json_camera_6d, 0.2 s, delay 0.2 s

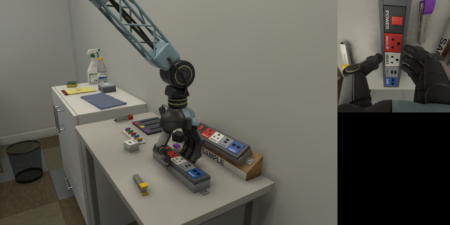R 33 146 860, 3 94 33, 86 -19 47, 52, tips 0 -42 175, 30 34 177, 0 34 177, -30 34 177. Camera 459, -1 -95 -32
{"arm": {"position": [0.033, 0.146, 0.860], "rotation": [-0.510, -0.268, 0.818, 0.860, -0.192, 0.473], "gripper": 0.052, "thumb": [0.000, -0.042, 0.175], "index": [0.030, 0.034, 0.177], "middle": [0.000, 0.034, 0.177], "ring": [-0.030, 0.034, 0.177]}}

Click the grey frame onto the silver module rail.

{"arm": {"position": [0.032, 0.150, 0.861], "rotation": [-0.510, -0.268, 0.818, 0.860, -0.188, 0.475], "gripper": 0.053, "thumb": [0.000, -0.043, 0.175], "index": [0.030, 0.035, 0.177], "middle": [0.000, 0.035, 0.177], "ring": [-0.030, 0.035, 0.177]}}
